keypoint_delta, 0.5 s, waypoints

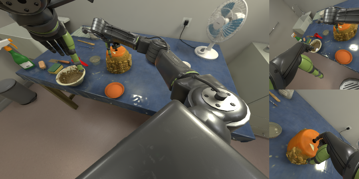R -151 390 593, 1 100 2, 26 -2 97, 53, tips 15 0 125, 15 94 125, 7 44 74, -10 40 66, -21 39 60. L -208 206 270, 0 100 0, 60 0 -80, 96, tips 15 12 123, 21 -106 124, 4 -106 125, -13 -107 122, -28 -104 102. Camera 1355, 0 82 57, 100 0 0

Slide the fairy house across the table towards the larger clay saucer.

R498530489503503517501496508t500500500i500501500m500500500r500500500l500500500 L500500500
